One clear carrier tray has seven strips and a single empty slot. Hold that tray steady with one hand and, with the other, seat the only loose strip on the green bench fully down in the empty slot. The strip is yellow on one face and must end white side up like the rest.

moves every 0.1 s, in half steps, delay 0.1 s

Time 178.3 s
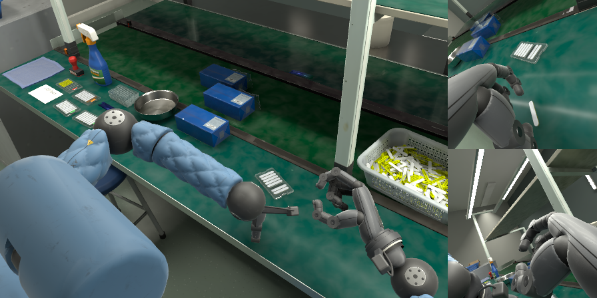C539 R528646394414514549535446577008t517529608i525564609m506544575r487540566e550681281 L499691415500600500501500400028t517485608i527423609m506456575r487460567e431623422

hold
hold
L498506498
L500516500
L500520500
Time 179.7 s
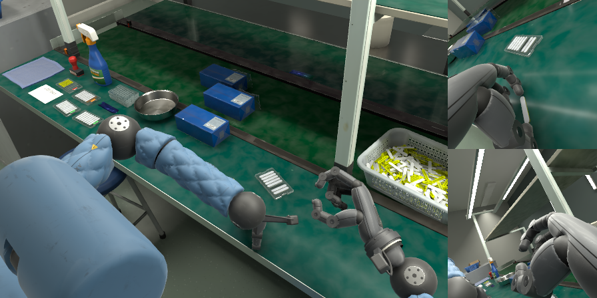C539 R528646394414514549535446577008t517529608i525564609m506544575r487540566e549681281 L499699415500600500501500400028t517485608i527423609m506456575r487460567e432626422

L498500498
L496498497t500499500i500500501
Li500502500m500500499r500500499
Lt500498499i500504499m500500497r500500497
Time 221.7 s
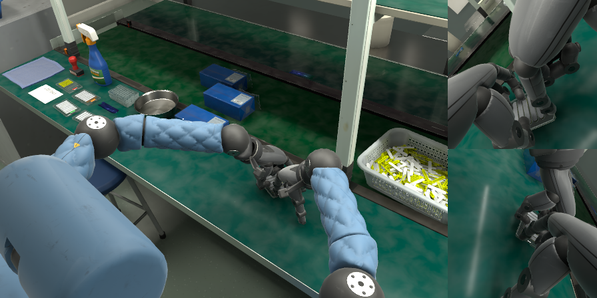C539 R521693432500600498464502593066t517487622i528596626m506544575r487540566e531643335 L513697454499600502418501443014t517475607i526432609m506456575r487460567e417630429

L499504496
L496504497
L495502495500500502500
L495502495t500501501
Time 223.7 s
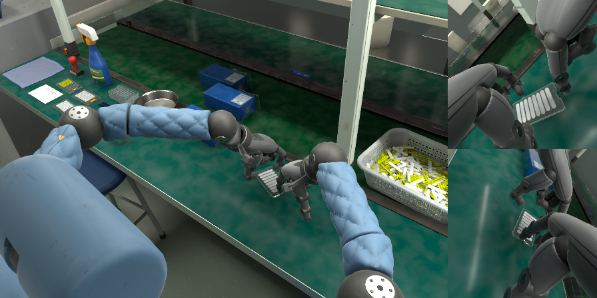C539 R524685427501600497464503593068t517487622i528600625m506544575r487540566e536639331 L506686455499600502418501443032t517487612i527420613m506456575r487460567e410625430

R527446433 L467466502
R524454441 L467466502
R520464454 L467464502
R512476473e514486484 L478472501
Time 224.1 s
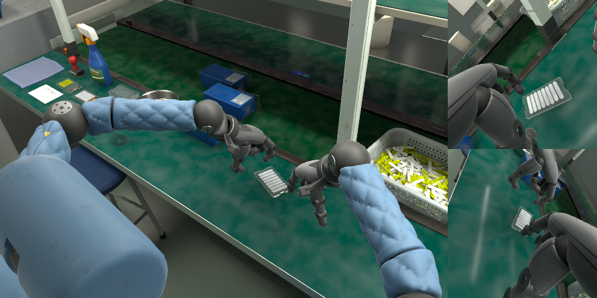C539 R530675414501600497464503593070t517488622i529605624m506544575r487540566e549635319 L499679455499600502418501443037t517490614i527417615m506456575r487460567e403622431

R504488488 L490486499
R501496496
hold
hold
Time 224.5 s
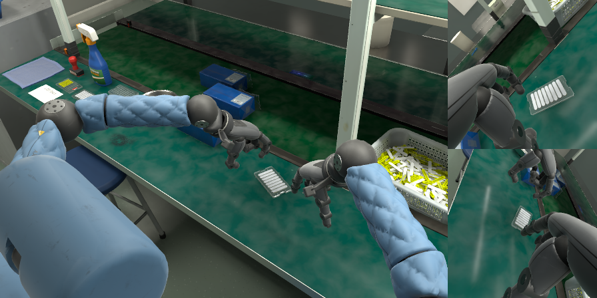C539 R531673412501600497464503593070t517488622i529605624m506544575r487540566e551633316 L497677456499600502418500443037t517490614i527417615m506456575r487460567e399621431

hold
hold
L500498498
hold
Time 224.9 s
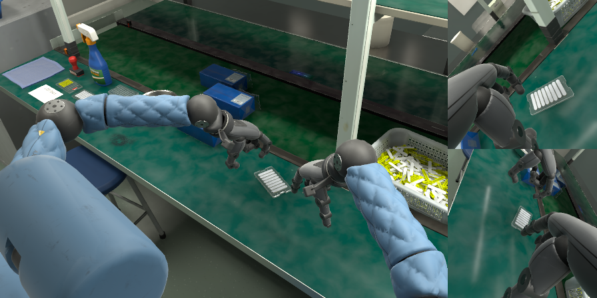C539 R531673412501600497464503593070t517488622i529605624m506544575r487540566e551633316 L497676456499600502418500443037t517490614i527417615m506456575r487460567e399621431

L500496498
R498498498
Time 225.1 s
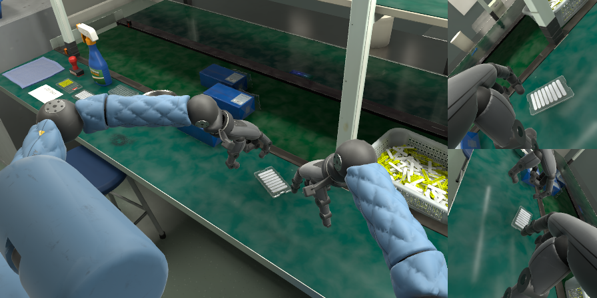C539 R531673412501600497464503593070t517488622i529605624m506544575r487540566e551633316 L497676456499600502418500443037t517490614i527417615m506456575r487460567e400621431

hold
hold
R500498498
hold
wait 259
done
